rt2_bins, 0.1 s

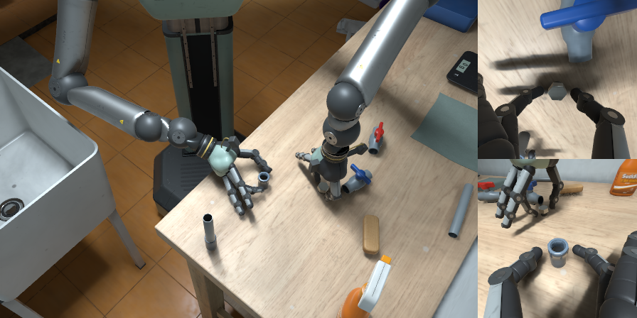R 503 141 30, 40 83 -39, 91 -42 5, 46, tips 0 -32 145, 23 101 131, 0 31 146, -23 102 129. L 538 294 24, 0 0 -100, 97 25 0, 40, tips 0 29 145, 23 -102 129, 0 -28 147, -23 -103 129. Camera 1068 32 940, -57 5 -82, 9 100 0

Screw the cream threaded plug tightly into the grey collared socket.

0 128 128 128 128 128 128 180 128 131 128 128 128 128 128 126 128 128 128 128 128 128 128 128 128 128 190 128 126 128 128 128 128 128 130 128 128 128 128
